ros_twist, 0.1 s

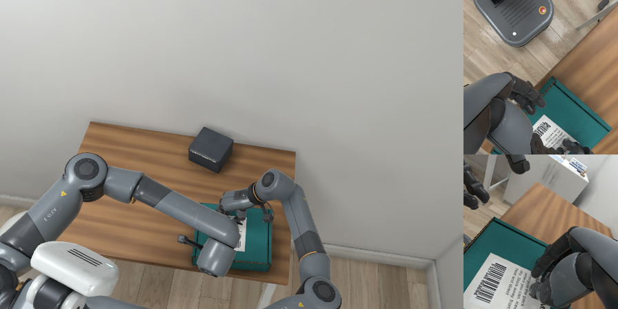R 540 -171 88, -13 1 -99, -6 100 2, 6, tips 16 36 123, 24 58 124, 6 58 124, -14 58 121. L 421 -148 162, 87 5 -48, 49 -5 87, 63, tips 17 -7 124, 27 -86 125, 6 -86 125, -16 -86 121. Base. Camera -112 -246 1323, 58 9 -81, 25 -97 8

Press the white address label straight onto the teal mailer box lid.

right_twist: {linear: {x: -0.014, y: 0.009, z: -0.019}, angular: {x: 0.00, y: 0.00, z: 0.00}}
right_gripper: {position: 0.006}
right_thumb: {thumb_x: 0.000, thumb_y: 0.000, thumb_z: 0.000}
right_index: {index_x: 0.000, index_y: 0.000, index_z: 0.000}
right_middle: {middle_x: 0.000, middle_y: 0.000, middle_z: 0.000}
right_ring: {ring_x: 0.000, ring_y: 0.000, ring_z: 0.000}
left_twist: {linear: {x: -0.014, y: 0.128, z: 0.033}, angular: {x: -0.06, y: -0.08, z: -0.06}}
left_gripper: {position: 0.063}
left_thumb: {thumb_x: 0.000, thumb_y: 0.000, thumb_z: 0.000}
left_index: {index_x: 0.000, index_y: 0.000, index_z: 0.000}
left_middle: {middle_x: 0.000, middle_y: 0.000, middle_z: 0.000}
left_ring: {ring_x: 0.000, ring_y: 0.000, ring_z: 0.000}
cmd_vel: {linear: {x: 0.000, y: 0.000}, angular: {z: 0.00}}
